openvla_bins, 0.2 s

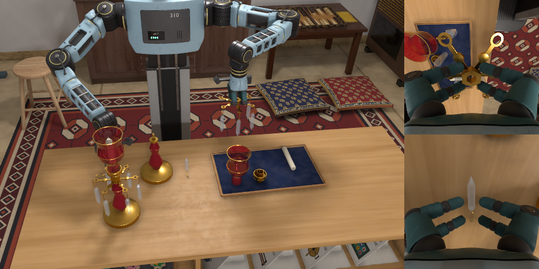R -353 129 1570, -1 79 62, 29 59 -75, 21, tips 19 -19 110, 19 19 109, -19 19 109, -19 -18 109. L 130 -119 1523, -1 75 66, -11 -66 75, 21, tips 19 18 109, 19 -19 109, -19 -18 109, -19 18 109. Base. Camera 1118, 1 -78 -62

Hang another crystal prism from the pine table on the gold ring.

128 129 129 128 128 128 47 128 128 128 128 128 128 128 128 128 128 128 128 128 128 128 128 128 128 14 128 128 128 128 128 128 128 128 128 128 128 128 128 128 128
